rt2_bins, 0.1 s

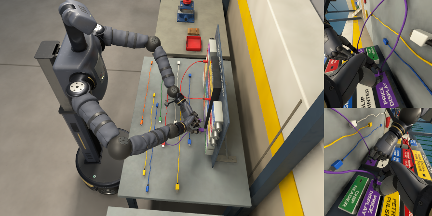R 641 -220 143, 82 -7 -57, 9 100 0, 6, tips 15 31 124, 16 60 125, 7 45 63, -10 42 56, -22 41 51. L 650 -110 77, 82 -7 -57, 9 100 0, 6, tips 15 -32 124, 15 -61 126, 6 -45 63, -11 -43 56, -22 -42 51. Base. Camera 435 -960 1260, 0 62 -78, 100 -1 0

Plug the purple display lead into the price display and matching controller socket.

0 129 129 128 128 128 128 255 128 128 128 128 128 128 128 128 128 128 128 128 128 128 128 129 127 128 128 128 128 255 128 128 128 128 128 128 128 128 128 128 128 128 128 128 128 128 128 128
